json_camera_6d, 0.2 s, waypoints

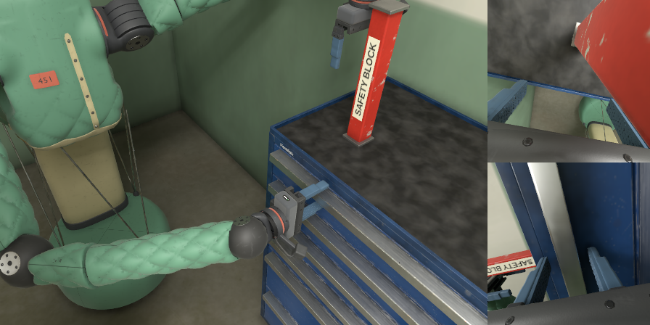R 176 76 914, 82 -38 43, 0 75 66, 52. L 259 -252 941, 0 75 66, -82 38 -43, 110. Camera 848, 0 -75 -66
{"right": {"position": [0.176, 0.076, 0.914], "rotation": [0.575, 0.539, -0.616, 0.001, 0.752, 0.659], "gripper": 0.052}, "left": {"position": [0.259, -0.252, 0.941], "rotation": [0.573, 0.538, -0.618, -0.820, 0.379, -0.430], "gripper": 0.110}}

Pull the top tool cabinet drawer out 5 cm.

{"right": {"position": [0.176, 0.076, 0.915], "rotation": [0.574, 0.539, -0.616, 0.001, 0.752, 0.659], "gripper": 0.012}, "left": {"position": [0.260, -0.252, 0.942], "rotation": [0.574, 0.538, -0.618, -0.819, 0.378, -0.431], "gripper": 0.110}}
